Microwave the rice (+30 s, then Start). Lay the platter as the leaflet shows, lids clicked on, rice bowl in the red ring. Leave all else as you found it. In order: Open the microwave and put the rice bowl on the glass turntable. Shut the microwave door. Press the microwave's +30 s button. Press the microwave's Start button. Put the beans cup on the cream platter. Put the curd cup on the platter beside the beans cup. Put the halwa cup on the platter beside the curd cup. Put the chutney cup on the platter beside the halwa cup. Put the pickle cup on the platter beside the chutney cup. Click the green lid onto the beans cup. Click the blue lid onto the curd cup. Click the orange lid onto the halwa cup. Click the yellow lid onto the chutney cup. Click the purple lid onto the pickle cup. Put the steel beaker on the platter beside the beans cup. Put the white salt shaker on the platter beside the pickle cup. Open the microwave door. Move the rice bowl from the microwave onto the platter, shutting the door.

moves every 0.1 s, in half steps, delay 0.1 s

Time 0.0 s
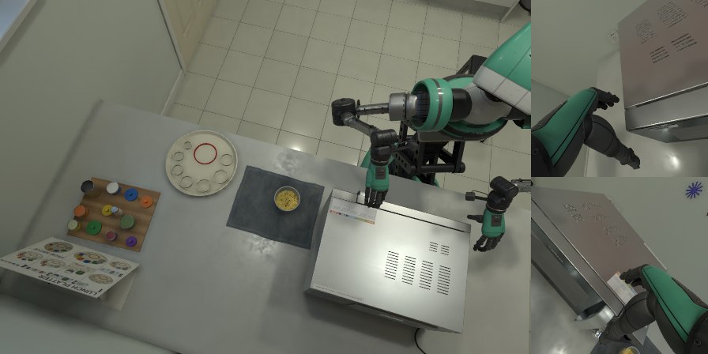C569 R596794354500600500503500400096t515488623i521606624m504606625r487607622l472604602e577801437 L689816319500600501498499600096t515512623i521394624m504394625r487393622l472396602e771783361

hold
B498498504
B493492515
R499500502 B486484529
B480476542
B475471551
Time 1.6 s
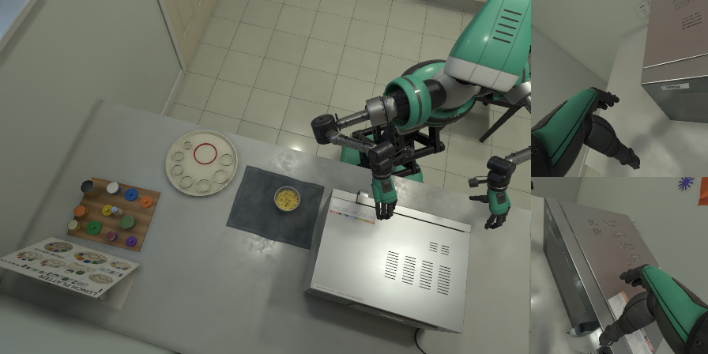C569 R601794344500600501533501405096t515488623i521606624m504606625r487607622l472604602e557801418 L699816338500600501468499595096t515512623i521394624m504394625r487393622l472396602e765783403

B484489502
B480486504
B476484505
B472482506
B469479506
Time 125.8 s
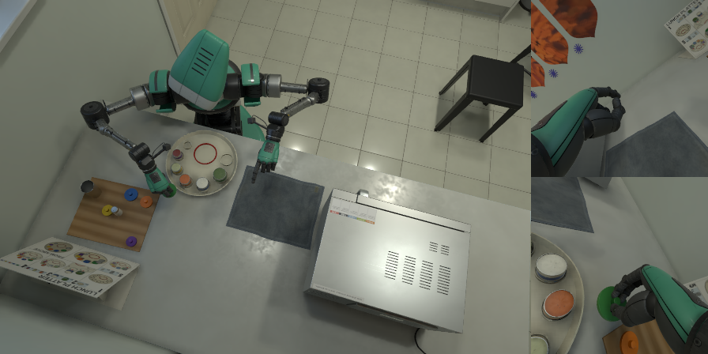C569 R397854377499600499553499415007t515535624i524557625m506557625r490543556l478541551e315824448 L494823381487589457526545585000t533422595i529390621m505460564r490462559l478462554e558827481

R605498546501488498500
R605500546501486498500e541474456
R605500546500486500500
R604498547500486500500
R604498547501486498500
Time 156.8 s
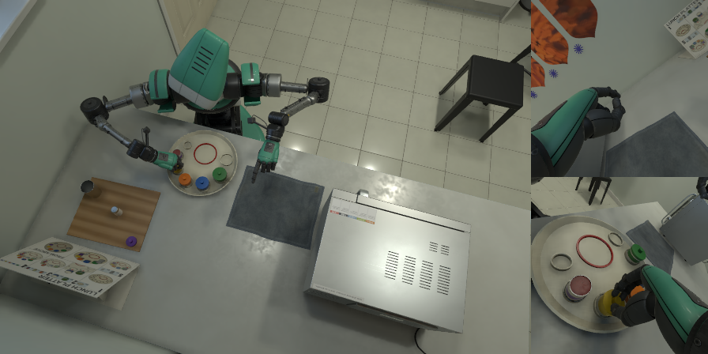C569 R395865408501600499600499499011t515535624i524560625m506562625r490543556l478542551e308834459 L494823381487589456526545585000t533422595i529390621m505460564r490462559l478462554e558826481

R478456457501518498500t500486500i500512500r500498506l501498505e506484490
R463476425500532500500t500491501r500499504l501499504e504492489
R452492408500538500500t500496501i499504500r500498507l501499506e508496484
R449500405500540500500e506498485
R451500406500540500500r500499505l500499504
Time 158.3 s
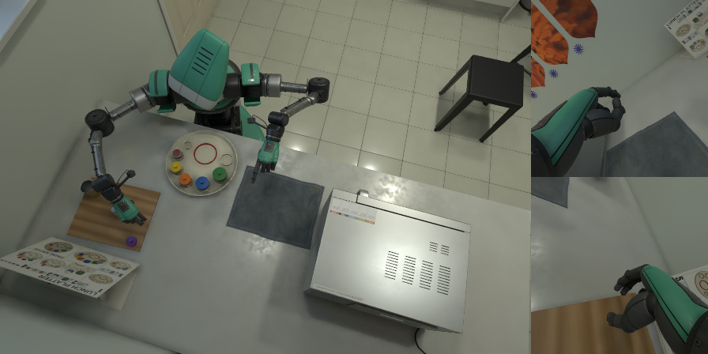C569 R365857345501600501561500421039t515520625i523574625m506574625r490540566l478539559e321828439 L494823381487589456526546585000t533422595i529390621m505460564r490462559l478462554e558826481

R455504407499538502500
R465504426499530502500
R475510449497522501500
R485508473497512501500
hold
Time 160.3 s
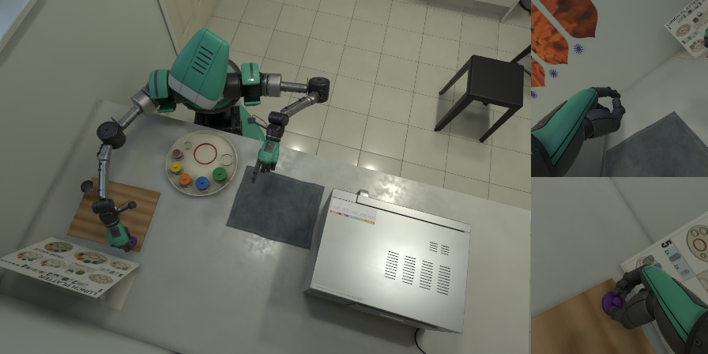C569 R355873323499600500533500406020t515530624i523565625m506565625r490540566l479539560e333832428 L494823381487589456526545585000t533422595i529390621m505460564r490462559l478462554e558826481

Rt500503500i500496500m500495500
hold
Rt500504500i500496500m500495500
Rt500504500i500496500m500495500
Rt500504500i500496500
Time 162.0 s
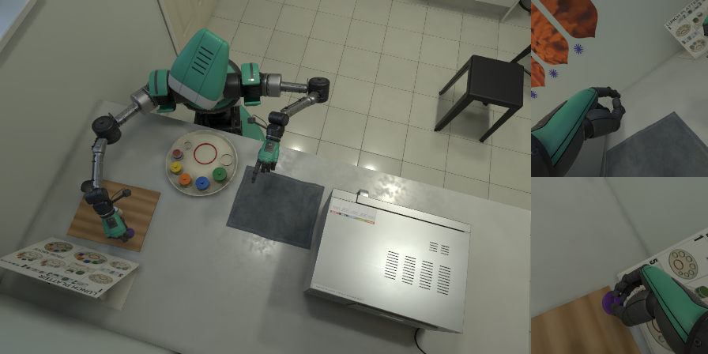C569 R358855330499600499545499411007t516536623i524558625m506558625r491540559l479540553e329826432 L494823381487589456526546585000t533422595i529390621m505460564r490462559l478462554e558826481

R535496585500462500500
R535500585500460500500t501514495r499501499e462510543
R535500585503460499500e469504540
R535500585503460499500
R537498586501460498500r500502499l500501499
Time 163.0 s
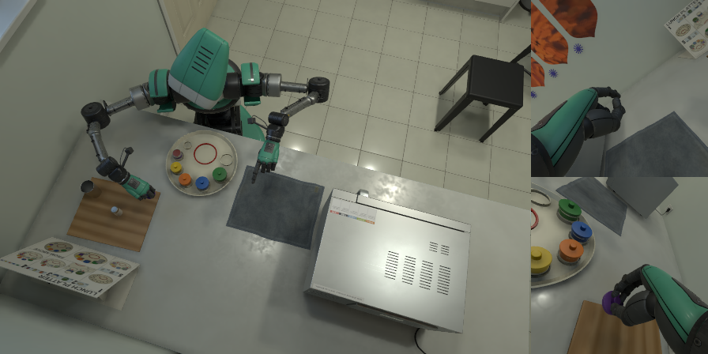C569 R375854374500600498591500459007t515536624i524558625m506558625r490543556l478542551e312831452 L494823381487589457526545585000t533422595i529390621m505460564r490462559l478462554e558826482

R535500585503460499500
R535500585501460498500
R535498585501460498500
R537500586502460501500
R537500586502462501500
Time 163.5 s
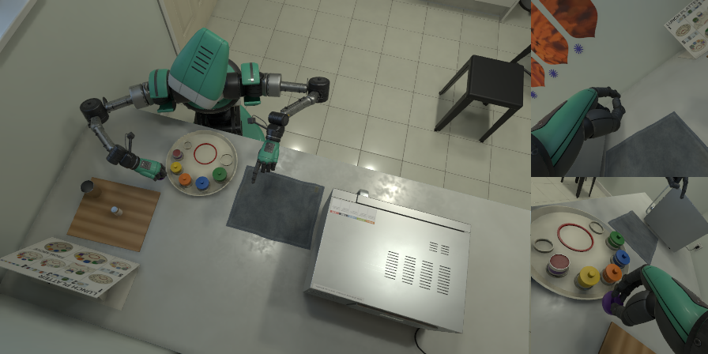C569 R383854396501600499600499493007t515536624i524558625m506558625r490543556l478542551e309832458 L494823381487589457526545585000t533422595i529390621m505460564r490462559l478462554e558826482

R538500584503462499500e494494509
R535498585503460499500
R535498585501460498500
R533502580500462500500
R524520559502474501500
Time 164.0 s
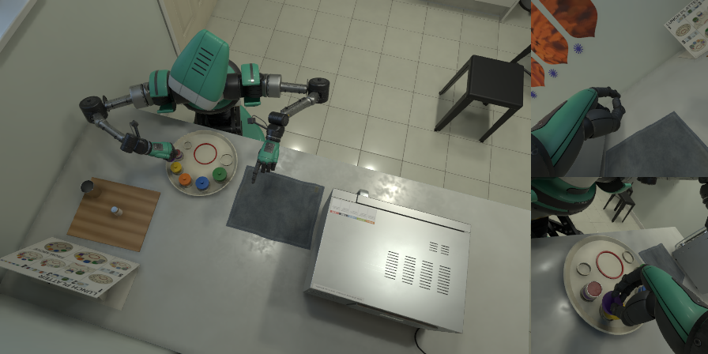C569 R391854417500600499596500527007t515536624i524558625m506558625r490543556l478542551e308831460 L494823381487589457526545585000t533422595i529390621m505460564r490462559l478462554e558826481

R515534534503484499500
R506528513
hold
hold
hold
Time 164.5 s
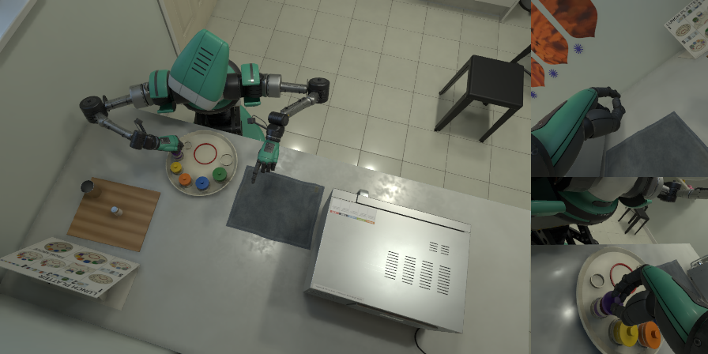C569 R395859426501600500592499540007t515536624i524558625m506558625r490543556l478542551e308832460 L494823381487589457526545585000t533422595i529390621m505460564r490462559l478462554e558826481

R499508502497500497500
R497516501496500494500
R496520500495500491500
R496518500497500492500
R497516501498500495500
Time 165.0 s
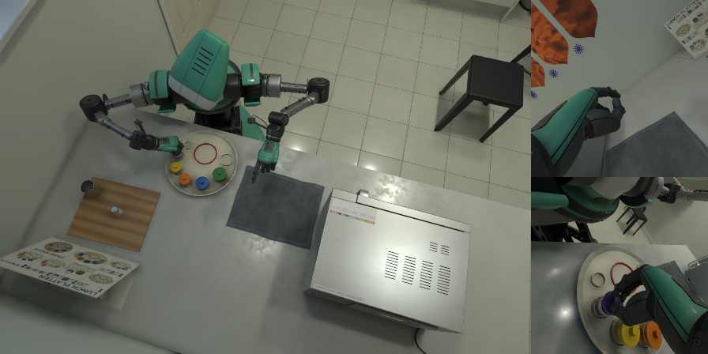C569 R394862426505600498592497540007t515536624i524558625m506558625r490543556l478542551e307833463 L494823381487589456526545585000t533422595i529390621m505460564r490462559l478462554e558826481

R500518500
R500518500
R500516500t500514495i498492497
R500520500
R498524499
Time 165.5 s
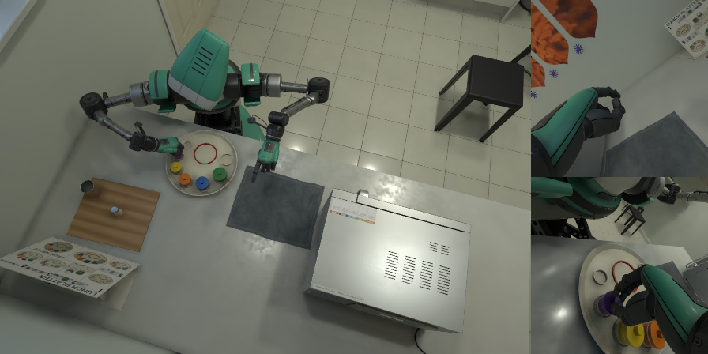C569 R394865426507600496591495540007t515536623i524558625m506558625r490543556l478542551e306834466 L494823381487589456526546585000t533422595i529390621m505460564r490462559l478462554e558826481

R500524500t502515495i499494498
R500522500
R500514500
R500506500
R500504500
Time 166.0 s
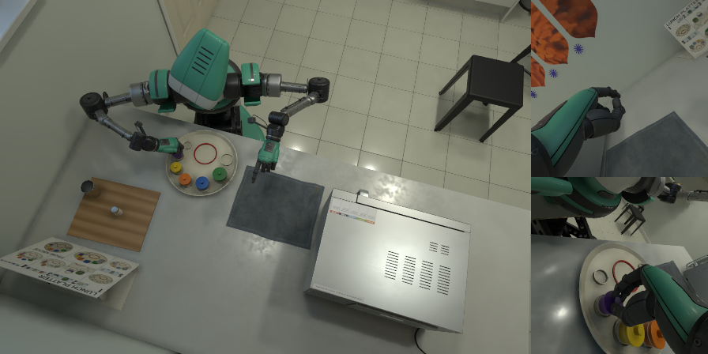C569 R394865426507600496592495540007t515536623i524558625m506558625r490543556l478542551e306834466 L494823381487589456526545585000t533422595i529390621m505460564r490462559l478462554e558826481

hold
hold
hold
R500504500t501511496i499495498m500494497
R498502499t500504499i500498499m500498499
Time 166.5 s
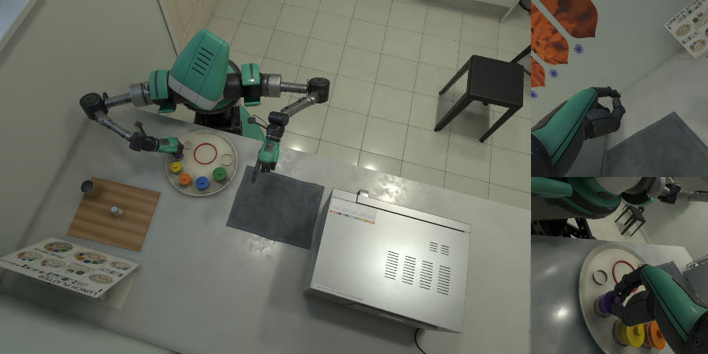C569 R394865426507600496591495540007t515536623i524558625m506558625r490543556l478542551e306834465 L494823381487589456526546585000t533422595i529390621m505460564r490462559l478462554e558826481

Rt500499500i500501500m500501500
Rt500498500i500501500m500501500
R500502500t500497500i500502500m500501500
R500496500t500497500i500502500m500502500
R500472500t500493501i500506500m500507500r500499501l500499501
R496444499500502500500t500486501i500511500m500513499r500499502
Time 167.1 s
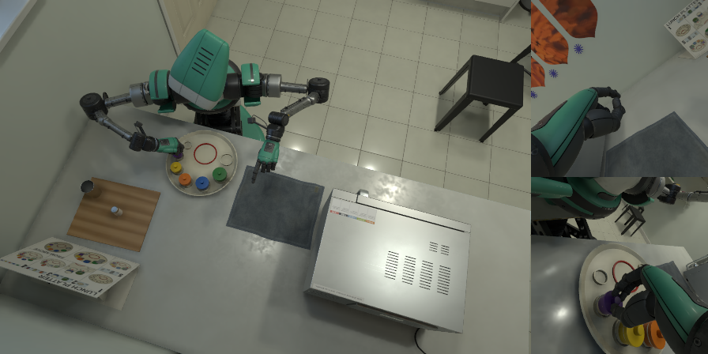C569 R394865426507600497591495540012t515534623i524561625m506561626r490543556l478542551e306834465 L494823381487589456526545585000t533422595i529390621m505460564r490462559l478462554e558826481

R480422492500506500500t500483501i500516501m500516500r500498506l501498505
R460416482502512501500t500481501i500518501m500517500r500499504l500499504
R434434470502520501500t500481500i500519500m500517500r500497504l501498506
R415460460502526501500t500481500i499518500m500518500r500499505
R404482454504530501500t500485500i499514500m500514500l501499504
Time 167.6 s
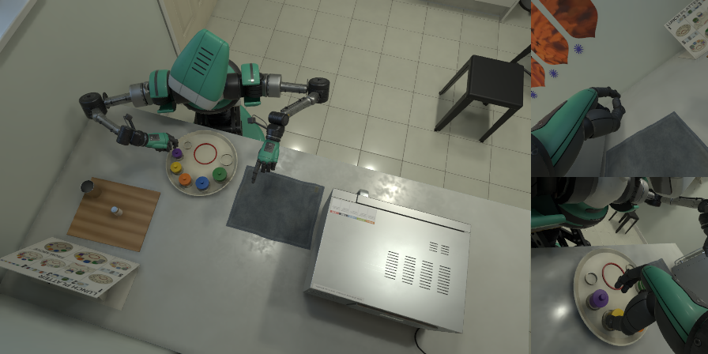C569 R387848422506600496594495533056t515512625i524583626m506582625r490541561l478540556e306832466 L494823381487589456526546585000t533422595i529390621m505460564r490462559l478462554e558826481

R401494452503532503500
R401500452503532503500
R398502453501532503500r500500501
R398502453501532503500
R399502451503532503500
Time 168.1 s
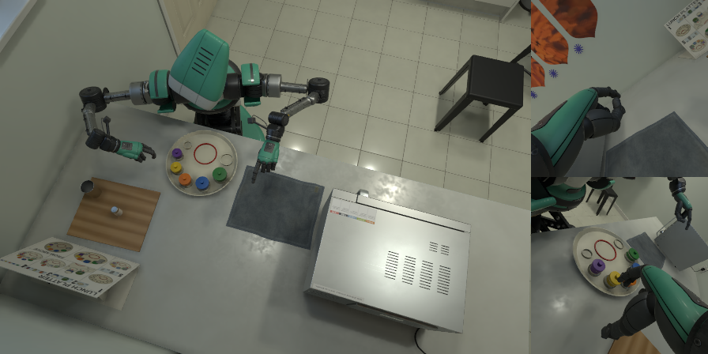C569 R362845409505600497600495505085t515497625i523597626m506596625r490540566l479539560e304833475 L494823381487589456526545585000t533422595i529390621m505460564r490462559l478462554e558826481

R399502451503532503500
R401502452501532503500
R401502452500532504500
R401502452502532505500
R399502451503530503500
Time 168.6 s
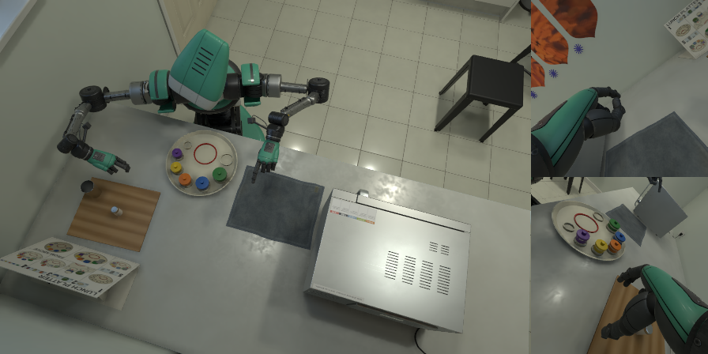C569 R336845396503600498597496477085t515497625i523597626m506596625r490540566l479539560e304833475 L494823381487589456526545585000t533422595i529390621m505460564r490462559l478462554e558826481

R399502451501530503500
R401502450500532504500e508490464
R406502454502532505500e509486461
R422500463501526503500e511486461
R442502473501518503500e511490468 Le498500499
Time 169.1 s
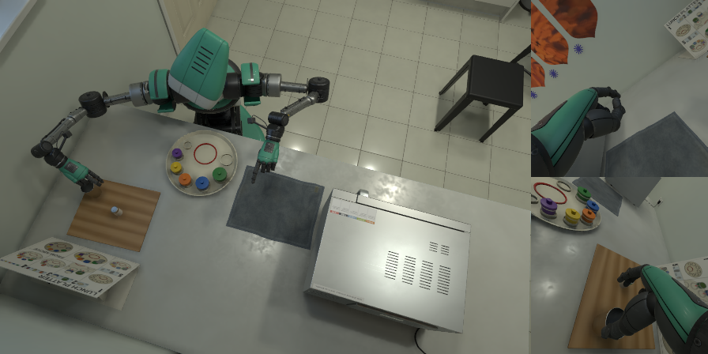C569 R311845384502600500587498451085t515497625i523597626m506596625r490540566l479539560e306832466 L494822381487589456526546585000t533422595i529390621m505460564r490462559l478462554e558825482

R469502481500510504500
hold
hold
R500498500
hold
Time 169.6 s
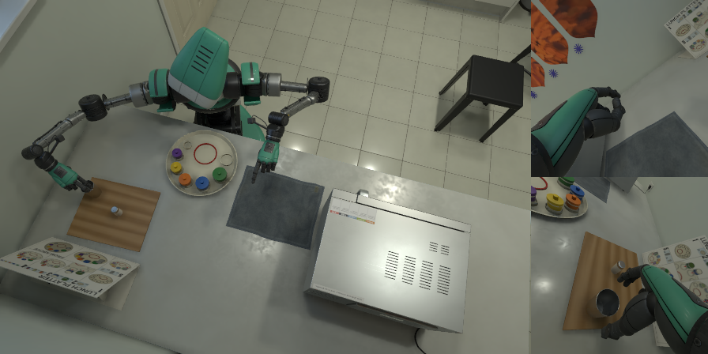C569 R303846380500600501582500443085t515497625i523597626m506596625r490540566l479539560e308830462 L494823381487589456526545585000t533422595i529390621m505460564r490462559l478462554e558826482

hold
R505514498t500501500i500499500m500497500e499522497 Le500516489
R509530495t500507500i500494500m500492500
R507548492500500500500t500510500i500490500m500488500
R507542494t500510500i500490500m500488500
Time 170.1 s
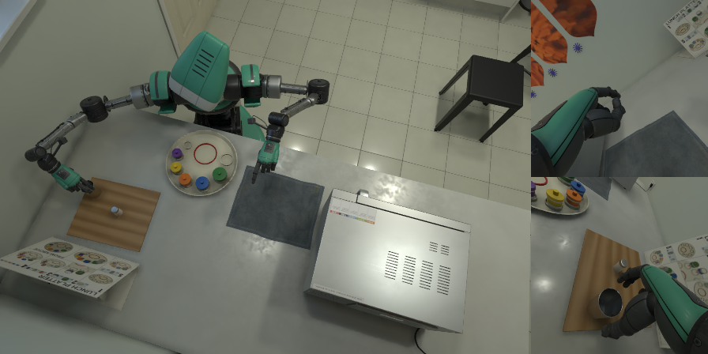C569 R304850379500600501582500443077t515501625i523593626m506591625r490540566l479539560e307834461 L494823380487589457526545585000t533422595i529390621m505460564r490462559l478462554e558828480

R504544501t500509500i500491500m500488500
R502538501t500509500i500490500m500495500
R501528498t500509500i500490500m500495500
R500518500t500501499i500501499m500498499
R499508502t501510499i500499499m500492498r500501498l500501498
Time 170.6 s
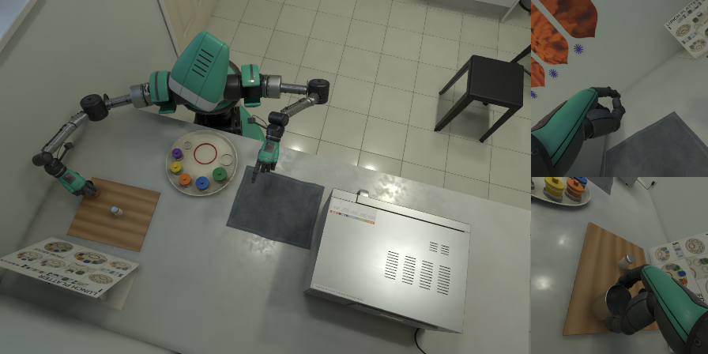C569 R305859378500600500583500444053t515511625i523579626m506579626r490540566l479539560e306835465 L494823381487589457526545585000t533422595i529390621m505460564r490462559l478462554e558828480

R499504502499500502500t502520497i499494499m500489497r500500497l500500497
Rt502523497i499491499m500488497l501500497
R500500500t501526495i499487498m500483496r500500497l501500497
Rr500500497
Rl500500498
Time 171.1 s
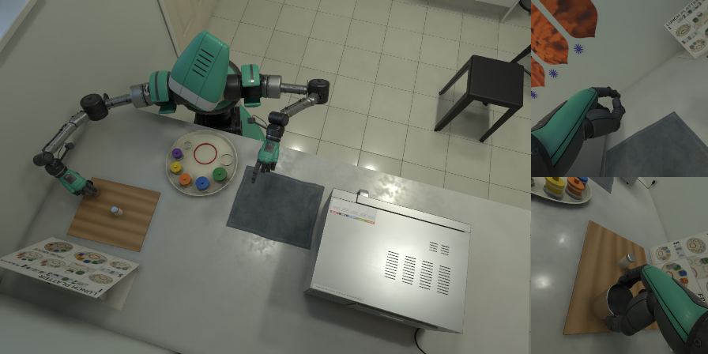C569 R305860378500600500583500444050t516513624i523579625m506578625r490540562l479539556e306836465 L494823381487589456526545585000t533422595i529390621m505460564r490462559l478462554e558828480

Rt501526495r500500497l500500498
R500496500l500500498
R502470501
R507440503r499501498l500501498
R528420507498498499500
R553422512499496497500
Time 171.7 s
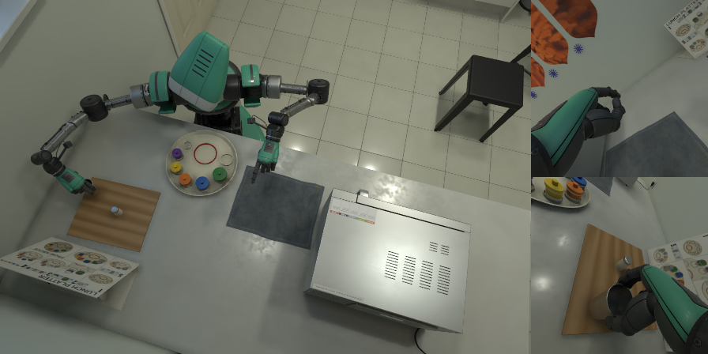C569 R305855378500600500583500444050t516513624i523578625m506577625r490540559l479540553e307835464 L494823381487589457526545585000t533422595i529390621m505460564r490462559l478462554e558828480

R580444521501494498500r500501498l500501499
R597470526500492500500
R607490529500492500500
R609496530501492498500r500502499l500501499
R609498530501492498500
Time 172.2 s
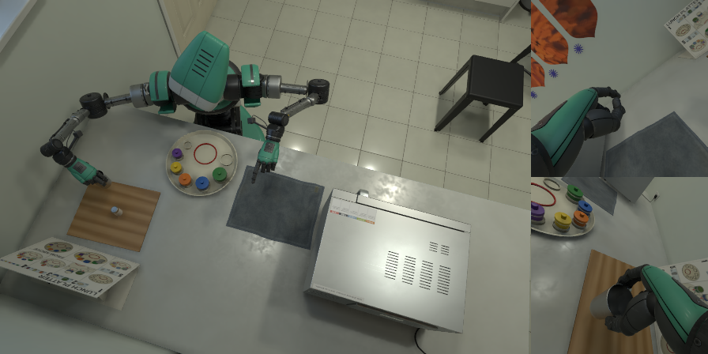C569 R325843384499600499585500448050t516513624i523578625m506577625r490541556l478541551e306834467 L494823381487589457526545585000t533422595i529390621m505460564r490462559l478462554e558828480

R609500528501492498500
R609500528501492498500
R609498528501492498500
R609498530501492498500
R609498530499492497500
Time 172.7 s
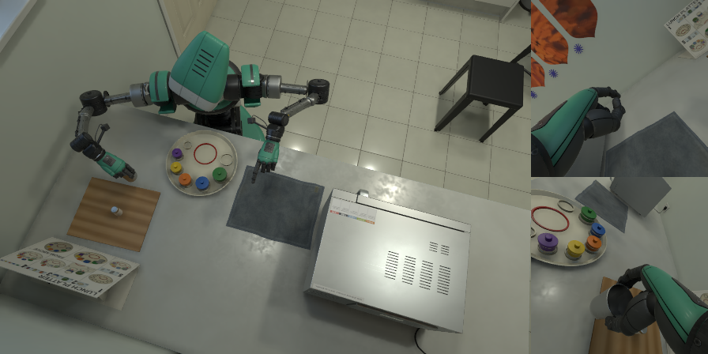C569 R353843392499600500589501454050t516513624i523578625m506577625r490543556l478542550e305834470 L494823381487589457526545585000t533422595i529390621m505460564r490462559l478462554e558828480

R609498528499492497500e504494478
R609498528501492498500e509490467
R609498530501492498500e512490459
R609500530501492498500e514492454
R609500528501492498500
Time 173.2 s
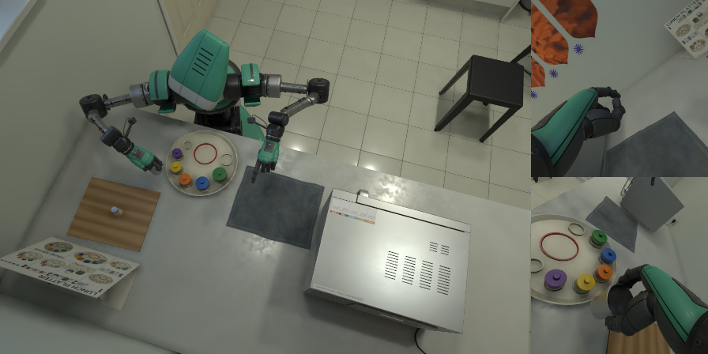C569 R381843400499600500592500460050t516513624i523578625m506577625r490543556l478542550e307833463 L494823381487589456526545585000t533422595i529390621m505460564r490462559l478462554e558827481

R609498530501492498500
R608496532499492497500
R608498532499492497500t500527495
R609498530501492498500e549480429
R609500528500492500500e553476431
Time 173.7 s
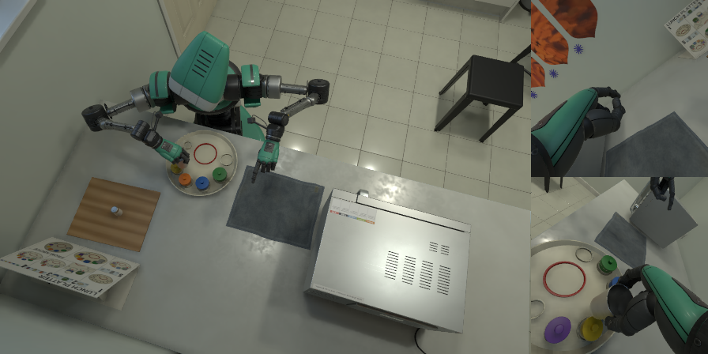C569 R408843409500600499594500467050t516513624i523578625m506577625r490543556l478542550e315830447 L494823381487589456526545585000t533422595i529390621m505460564r490462559l478462554e558828480

R607498527500492500500e563470432
R607498529501492498500e571472435
R609498530499494497500e575474439
R606502531499494497500e580476445
R597522527498494499500e574484454
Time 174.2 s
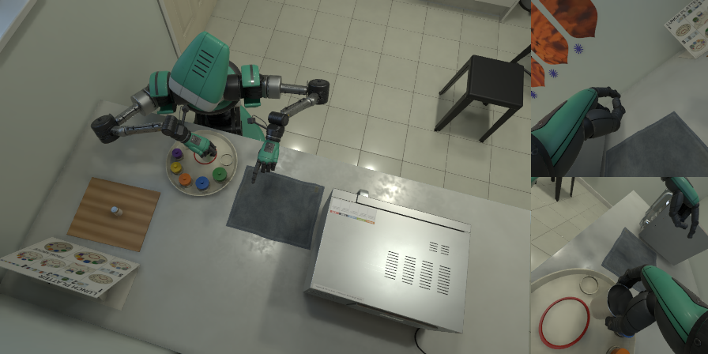C569 R436843417500600500596500473050t515513624i523578625m506577625r490543556l478542550e333823429 L494823381487589457526545585000t533422595i529390621m505460564r490462559l478462554e558828480

R581544523500494500500e561496464
R551558513
R520552504499498497500
R502534501
hold
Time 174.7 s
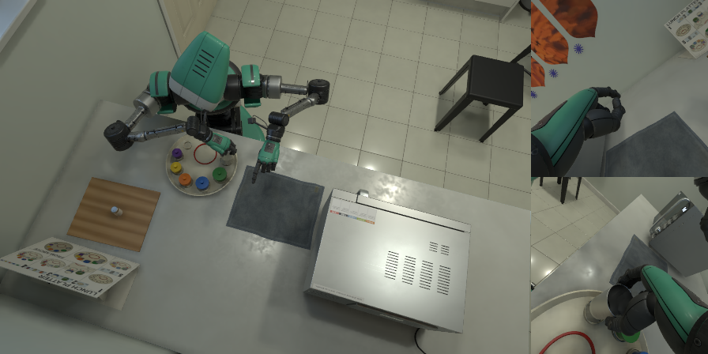C569 R453853422499600500597501477050t515513624i523578625m506577625r490543556l478542550e346822421 L494823381487589456526545585000t533422595i529390621m505460564r490462559l478462554e558828480

hold
hold
R497512497
R493522495
R493526495
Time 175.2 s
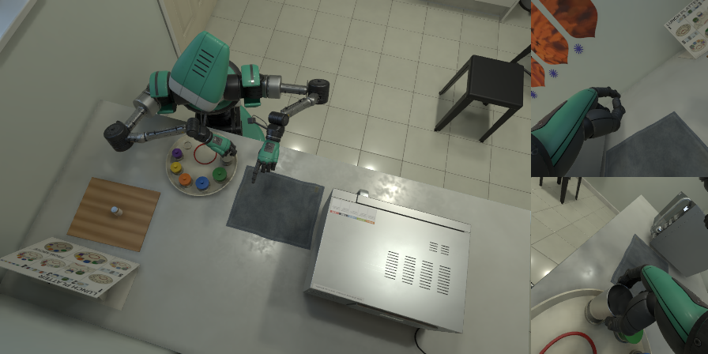C569 R453855421500600499597500477050t515513624i523578625m506577625r490543556l478542550e345824421 L494823381487589456526545585000t533422595i529390621m505460564r490462559l478462554e558828480

R496522499
R498518499
R500514500
R500508500
hold
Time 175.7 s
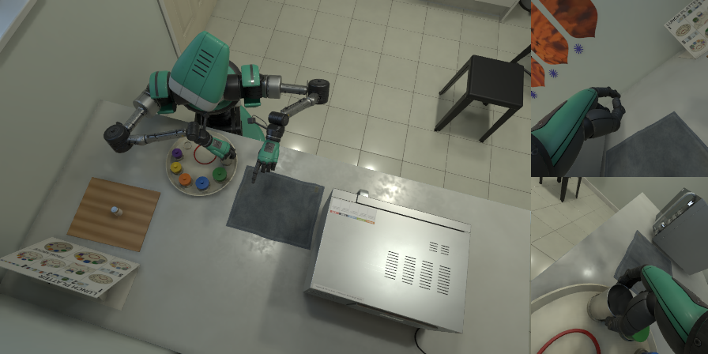C569 R452861421500600499597500477050t515513624i523578625m506577625r490543556l478542550e344827421 L494823381487589456526545585000t533422595i529390621m505460564r490462559l478462554e558828480

hold
Rt500514499i500494500m500492499
Rt500499500i500499500m500499500
R500498500i500501500m500501500
Rt500499500i500502500m500502500
Rt500499500i500503500m500502500
